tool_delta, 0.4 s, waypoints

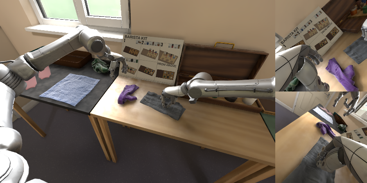R 162 527 474, -6 100 3, -88 -7 47, 0, tips 18 46 134, 26 56 136, 6 55 135, -11 44 68. L -102 383 573, 0 100 0, -57 0 -82, 69, tips 12 -8 134, 25 -94 136, 7 -93 136, -11 -43 72. Base. Head 17 41. Camera 548, 0 66 75, 100 0 0

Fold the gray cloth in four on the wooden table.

R500502493500500500507t498492501i499507500m500508500r500500504 L500500500500500500501t500500500i500500500m500500500r500500499 B500500500
